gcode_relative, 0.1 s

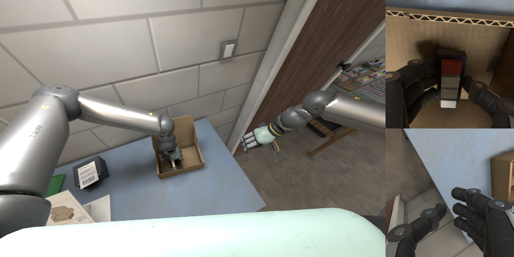R 426 -287 160, 5 38 -92, -2 93 38, 7, tips 0 -13 145, 23 12 146, 0 12 146, -23 12 146. L 440 92 37, 13 4 -99, -21 98 1, 30, tips 0 24 145, 23 -23 146, 0 -23 146, -23 -23 147. Base. Head -3 52. Camera 130 -6 706, 61 -3 -79, -5 -100 0

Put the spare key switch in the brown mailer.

T1 G91 G1 X0.0 Y0.0 Z0.0 A0.0 B0.0 C0.0 S7.5
T2 G91 G1 X0.1 Y0.1 Z-3.9 A0.0 B0.0 C0.0 S14.9
T2 M100 (thumb) 0.0 4.1 1.2
T2 M100 (index) 0.0 -2.3 0.6
T2 M100 (middle) 0.0 -2.1 1.4
T2 M100 (ring) 0.0 -1.4 1.0
